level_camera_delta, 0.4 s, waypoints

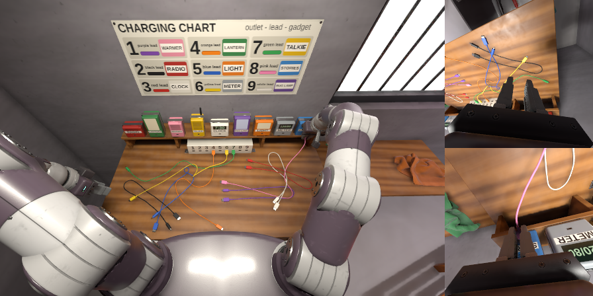R 404 667 593, 3 93 37, -100 0 8, 12. L -419 596 282, 20 95 24, -87 6 49, 26. Base. Head 0 52. Camera 1623, 0 79 61, 100 0 0

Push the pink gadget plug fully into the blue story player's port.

R502499502494494500488 L500500500
